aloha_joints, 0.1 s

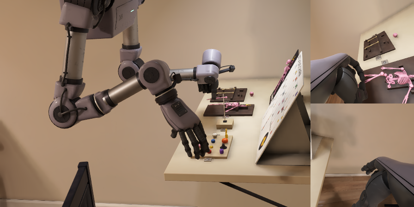R joints -20 10 136 0 -90 40, 326 -305 162, -8 23 -97, 84 -50 -19, 96, tips 15 -12 123, 26 105 124, 5 106 125, -16 106 122, -40 102 103. L joints -12 0 103 -37 -104 108, 284 377 59, 0 2 -100, 38 -93 -2, 0, tips 16 -37 108, 21 -52 110, 5 -45 63, -12 -43 56, -28 -40 51. Torso joints 690. Base. Camera 628 -1578 724, -28 91 -32, 96 26 -11
[-0.202, -0.008, 1.793, -0.639, -1.812, 1.876, 0.00, 0.016, -0.037, 0.108, 0.021, -0.052, 0.110, 0.005, -0.045, 0.063, -0.012, -0.043, 0.056, -0.028, -0.040, 0.051, -0.346, 0.172, 2.373, -0.002, -1.576, 0.699, 1.00, 0.015, -0.012, 0.123, 0.026, 0.105, 0.124, 0.005, 0.106, 0.125, -0.016, 0.106, 0.122, -0.040, 0.102, 0.103, 0.690, 0.000, 0.000, 0.000]

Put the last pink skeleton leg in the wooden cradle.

[-0.197, -0.019, 1.743, -0.627, -1.789, 1.876, 0.00, 0.017, -0.043, 0.106, 0.021, -0.047, 0.107, 0.005, -0.045, 0.063, -0.012, -0.043, 0.056, -0.028, -0.040, 0.051, -0.347, 0.172, 2.373, -0.002, -1.575, 0.700, 1.00, 0.015, -0.012, 0.123, 0.026, 0.105, 0.124, 0.005, 0.106, 0.125, -0.016, 0.106, 0.122, -0.040, 0.102, 0.103, 0.690, 0.000, 0.000, 0.000]
